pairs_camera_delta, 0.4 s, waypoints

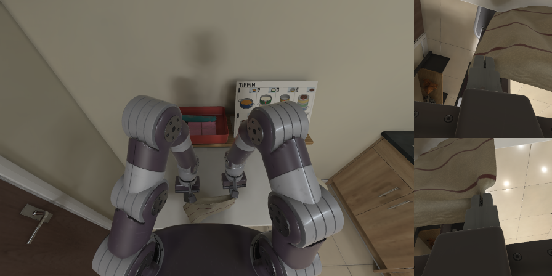R 115 249 692, 6 79 61, 99 -10 3, 2. L -88 263 677, -10 79 60, 99 2 14, 1. Base. Head 0 48. Camera 1009, 0 -67 -74

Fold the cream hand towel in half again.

R: position x=+0 y=+16 z=+20 rotation rx=+0.9 ry=-0.3 rz=-0.1 grip=-2 | L: position x=+0 y=+9 z=+14 rotation rx=+0.6 ry=+0.1 rz=-0.5 grip=-1 | base forward=+0 left=-1 turn_left=+0.0
